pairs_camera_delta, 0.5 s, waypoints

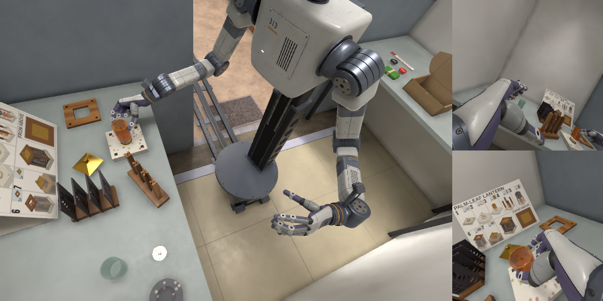R -403 -101 865, -34 94 6, -94 -34 7, 33, tips 15 14 124, 15 78 125, 6 45 63, -10 42 56, -22 42 51. L 160 155 633, -90 -33 30, 42 -44 79, 96, tips 15 12 123, 21 -106 124, 4 -106 125, -13 -107 122, -28 -104 102. Base. Camera 855, 12 -51 -85

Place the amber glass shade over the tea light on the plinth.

R: position x=-1 y=+2 z=+5 rotation rx=+0.4 ry=+0.3 rz=-0.1 grip=-15 thumb thumb_x=+1 thumb_y=+16 thumb_z=-2 index index_x=+1 index_y=-15 index_z=-2 middle middle_x=+0 middle_y=+0 middle_z=+1 ring ring_x=+0 ring_y=-1 ring_z=+1 little little_x=+1 little_y=+0 little_z=+0 | L: position x=+0 y=+0 z=+0 | base forward=+0 left=+0 turn_left=+0.0
